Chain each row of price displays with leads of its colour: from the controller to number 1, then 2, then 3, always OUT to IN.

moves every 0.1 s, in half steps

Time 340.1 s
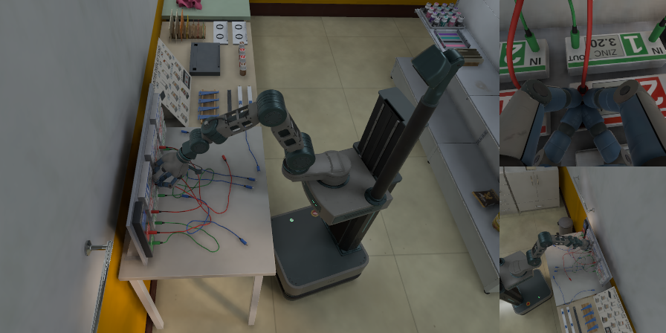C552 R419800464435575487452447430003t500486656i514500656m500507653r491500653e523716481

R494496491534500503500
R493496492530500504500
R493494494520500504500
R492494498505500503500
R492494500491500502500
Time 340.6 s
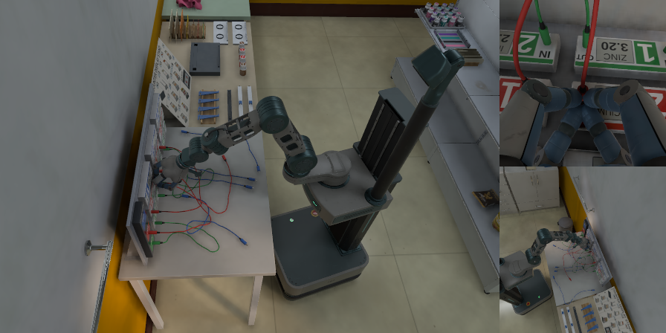C552 R419800464434575500453459422003t500486656i514500656m500507653r491500653e524716473

R491494502485500501500
R489494502489500502500
hold
R490494500498500502500
hold
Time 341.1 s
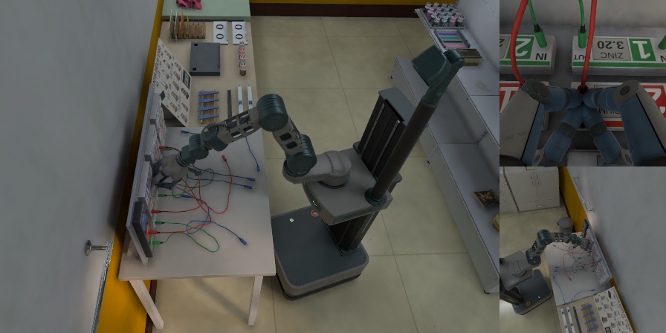C552 R419800464435575495452454425003t500486656i514500656m500507653r491500653e523716476

hold
hold
R488494499
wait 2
R492494500
R498496500499500504500
R502496500
R506498499
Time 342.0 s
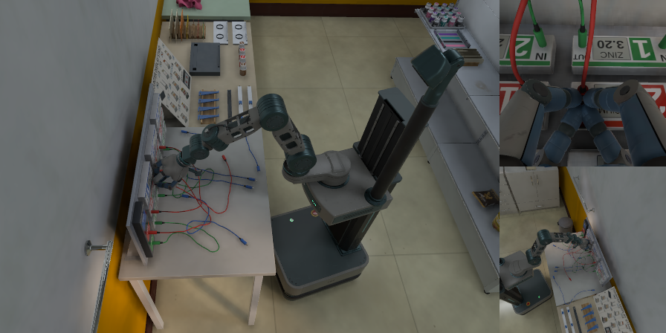C552 R419800464434575495453453425003t500486656i514500656m500507653r491500653e524715476

R508498502
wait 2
R506498501
R504498501t500526482i462500469m500469474r532500473
R502498500t500518488i471500479m500478483r523500483
Rt500502497i493500494m500500498r502500497
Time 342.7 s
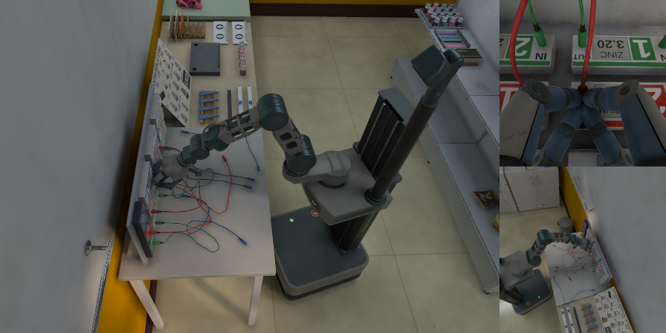C552 R419800464433574495453453426003t500486656i514500656m500508653r491500653e524715476

Rt500490501i509500501m500516504r486500503
Rt500488502i512500502m500517504r484500504
R502496500t500488503i514500503
R500496500t500495502i508500502m500513504r486500505
R504492501i502500500m500512504r487500504
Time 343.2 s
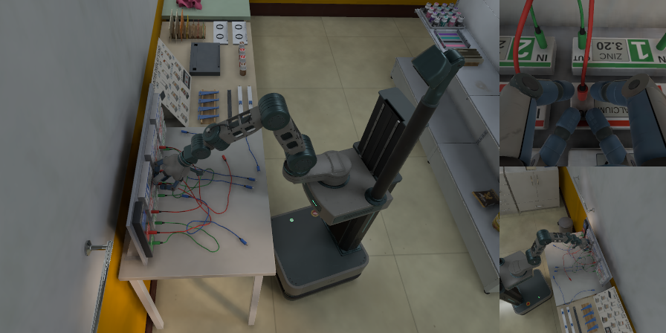C552 R420800464434575495453453426027t500473658i526500658m500519655r482500655e525715476

R512486501500500500500t500501500m500512504r486500504
R524480501i499500500m500511504r487500504
R540476504
R558476515500506498500m500499500r500500501
R574478528501512496500m500495499r505500499
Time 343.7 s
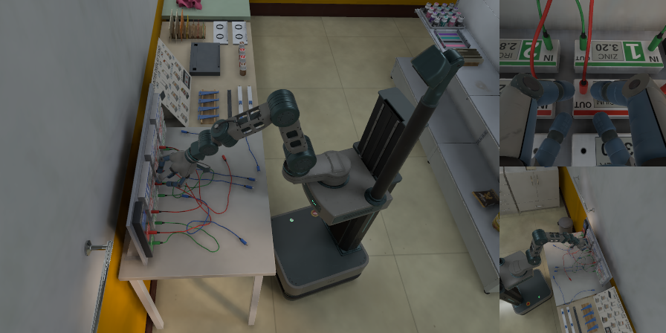C552 R427795465434575495453453426039t500474658i526500657m500531659r468500659e534711477

R587484543500518492500m500494498r506500498
R597490555500522490500
R604496567500526490500r503500499
R610498571498528489500
R611500573499530487500
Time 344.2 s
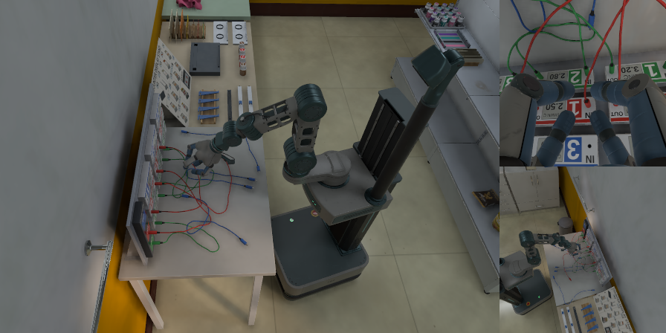C552 R451792478438579506437456436033t500474658i526500658m500526657r474500657e557707480

R606502576499532487500
R596512576497532487500
R583526581497534485500
R560546584495536485500
R540564588495538487500e459492493
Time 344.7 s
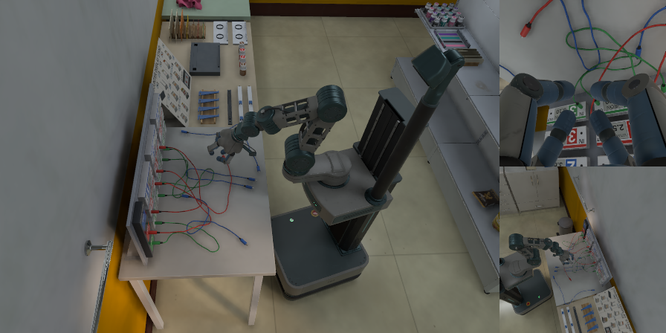C552 R477797501452585521416462461033t500474658i526500658m500526657r475500657e571709482

R523578593493540486500e420486501
R513584591493540486500
R506580585492536488500
R507570573493530492500
R506548550495522495500
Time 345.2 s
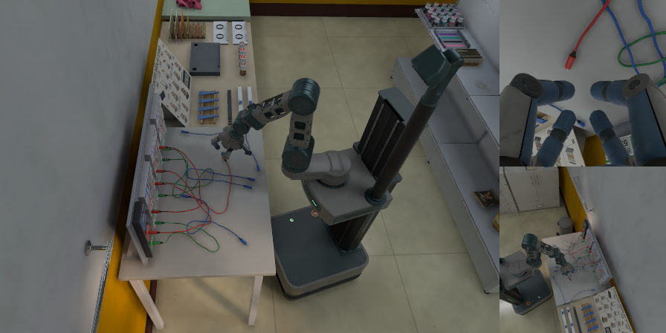C552 R481818524470591527405470493033t500474658i526500658m500526657r475500657e548707488

R503530531497514497500
R501514516
hold
hold
hold
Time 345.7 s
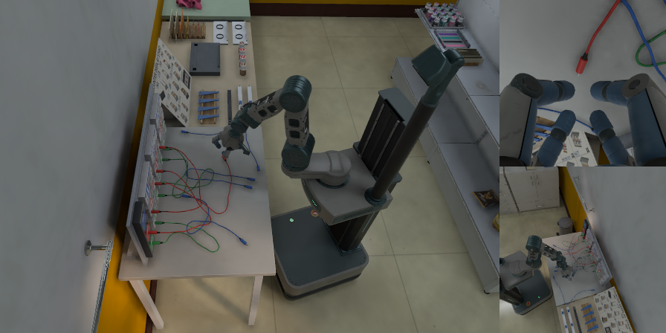C552 R481822528473592528404472500033t500474658i526500658m500526657r475500657e543708491

hold
R498514500507512504500
R498532502514524509500
R496552499524536513500
R494562501529540516500
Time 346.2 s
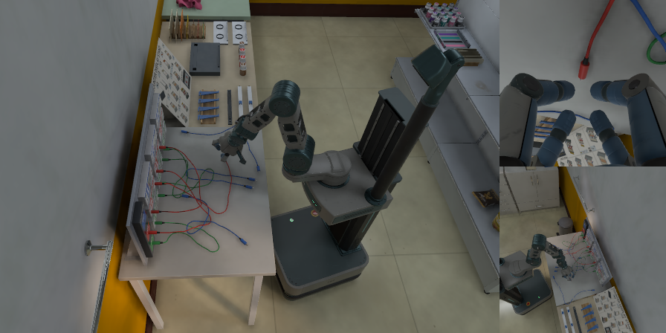C552 R481830529473586543408464514033t500474658i525500658m500526657r475500657e534711488

R494556499526532514500
R496544499517520508500
R500532502
R500524500
R500514500
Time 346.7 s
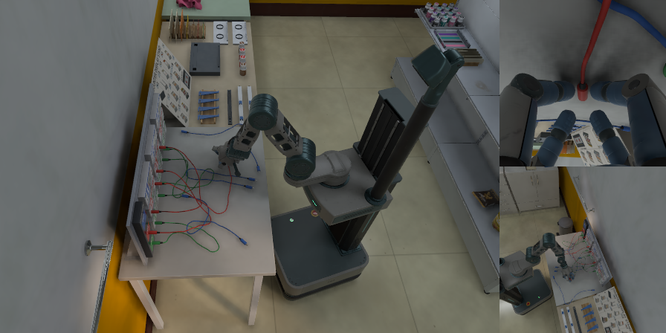C552 R480839529475580555412458521032t500475657i525500657m500526657r475500657e517721481

Rt500506500i494500500m500494500r506500500
R500506500500500500500t500507498i493500497m500492497r508500497
Rt500516492i476500487m500475487r525500487
Rt500525485i463500475m500462474r538500474
Rt500524485i464500474m500466475r534500475
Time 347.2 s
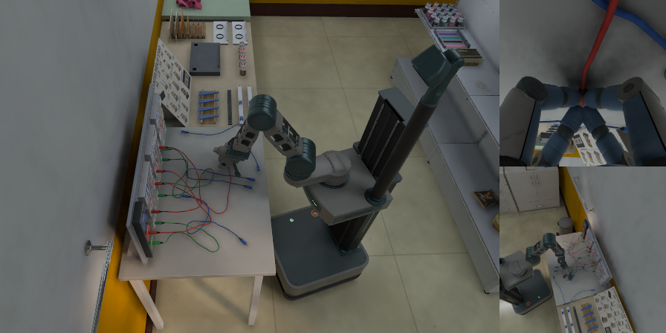C552 R480840529475580555412458521006t500484654i514500653m500509650r492500650e516721481

Rt500517491i474500484m500481488r519500488
Rt500511495i482500490m500489494r511500494
Rt500508497i486500493m500493497r507500497
hold
Ri485500492m500491495
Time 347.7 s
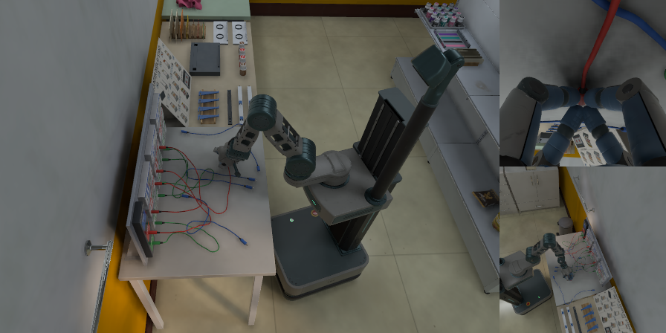C552 R480840529475580555412458521008t500483655i515500655m500510652r490500652e516721481

hold
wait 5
R500496498
R500488498500498500500
R500474502500492500500
R497460505500484500500
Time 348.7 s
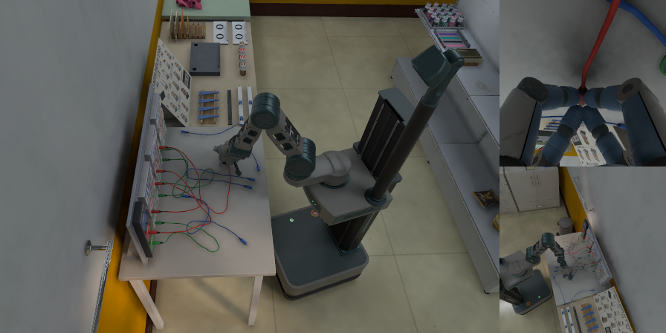C552 R480836529473580554411458518008t500483655i515500655m500510652r490500652e519719481

R490442510500470500500
R479428512500458500500t500511494i482500490m500489493r511500493e593454522
R466420515498448500500t500514492i478500487m500485490r515500490e602460520
R450418512498440500500t500517490i474500483m500481487r519500487e590472517
R433422508500434502500t500520488i471500480m500477484r522500484e562482524
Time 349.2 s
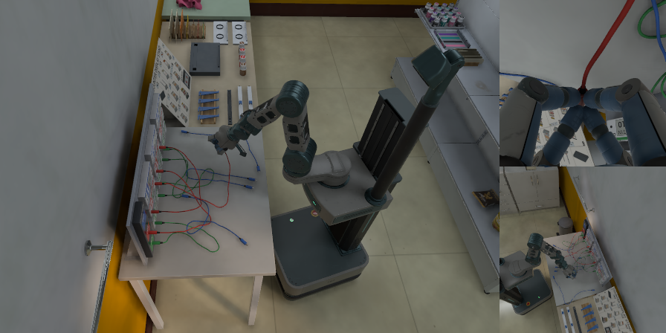C552 R471817531453580537412458479007t500484655i514500654m500509652r491500651e540709486

R420432503500434502500t500522486i468500476m500474480r525500480
R406450500498438500500t500524484i465500472m500471477r528500477
R396468496498442500500
R387488494498448500500t500523485
R383502491498454500500
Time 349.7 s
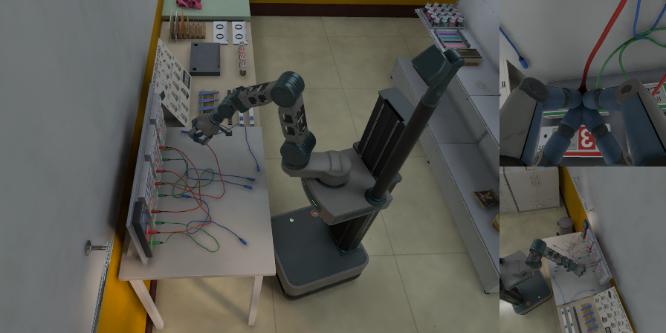C552 R448807530442580512431459441005t500485654i513500654m500509651r492500651e537710499

R391512491498460498500
R408514490500468500500
R434510492500478500500
R456508495498486500500
R478504499t500521487i468500476m500474480r526500480
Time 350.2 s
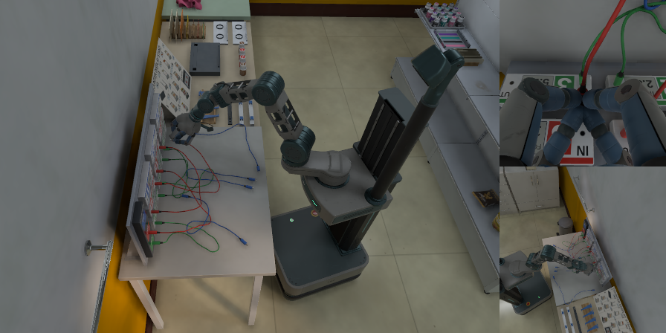C552 R427810528442582496448460425005t500485654i513500654m500509651r492500651e522718509

R492502498500498502500t500516491i475500483m500480487r519500487
R498500498t500511495i482500489m500488493r512500493
Rt500508496i486500492m500492495r508500495
Rm500491495r508500495
Rr509500495
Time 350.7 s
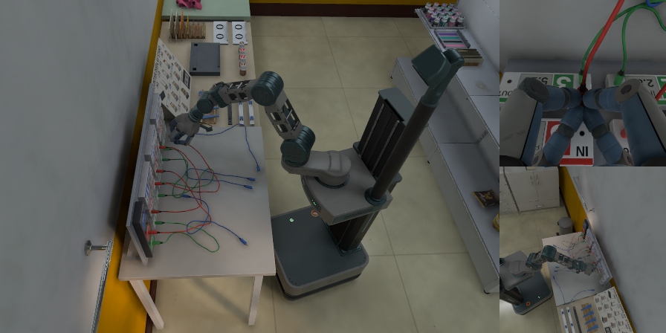C552 R426810528442581496448459425006t500485655i514500654m500510652r491500652e521719509

R498498500
R490486500500496492500
R478470497501494484500
R468462497502492480500t500510495i483500490m500488493r511500493
R464464496502492482500t500508496i486500492m500490495r509500495
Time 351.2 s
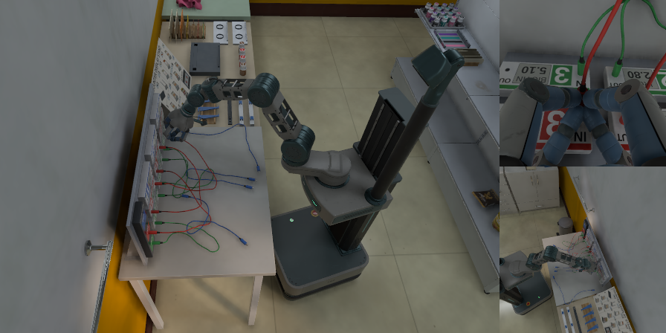C552 R421804527451587494448466422006t500485655i514500654m500510652r491500652e518721510

R470478498501496488500
R480492500498498498500
R488496497498500510500
R494496501498500520500t500510495i483500490m500488492r511500493
R498496500497500526500t500513493i479500487m500484489r515500490
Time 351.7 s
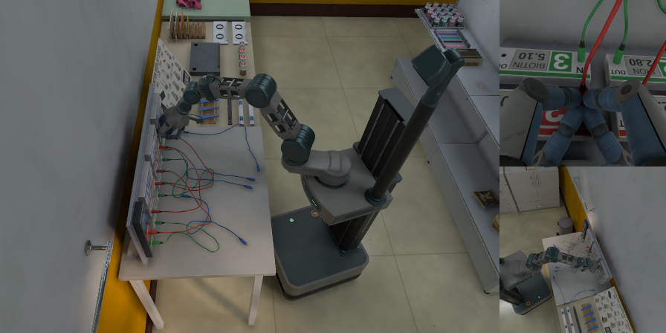C552 R417802527447584493450462422006t500485655i514500655m500510653r491500652e516723511

R502496500496500530500t500512494i480500488m500485490
R496494501497500524500t500513493i479500487m500484490
R488494499497500514500t500516490i475500483m500481486r519500486
R485496501491500506500t500519488i471500479m500477483r523500483
R487498503483500503500t500521486i468500475m500474479r526500479
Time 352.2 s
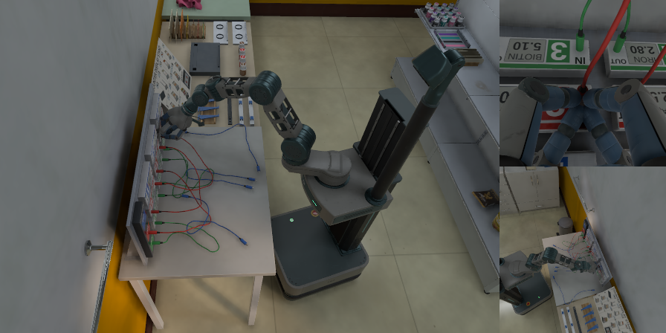C552 R417801527436576488456451425006t500484655i514500655m500509652r492500652e519721513

R487498505477498503500t500524484i465500471m500471476r529500476
R487500505477498503500
R488498499493500503500
R487498493514500503500
R488498489528500504500
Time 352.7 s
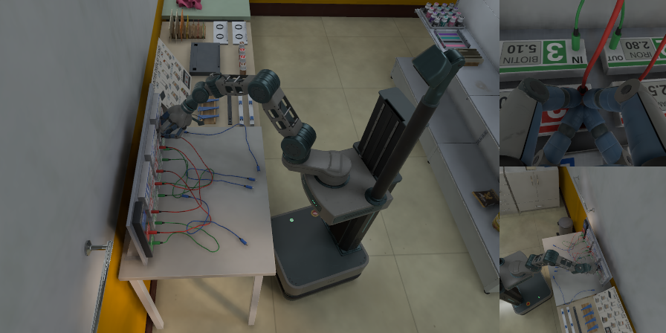C552 R417801527436576484456448427005t500485654i514500655m500509652r492500651e518723517

R486500489534500505500
R488498491528500504500
R487498493518500504500
R484498499502500502500
R484498501489500504500
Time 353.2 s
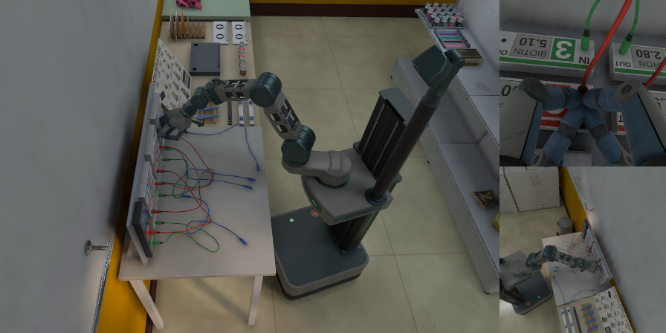C552 R417800527436577495456458421005t500485654i514500655m500509652r492500651e519720509

R484498501487500503500
hold
hold
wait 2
R490496498
R488496499
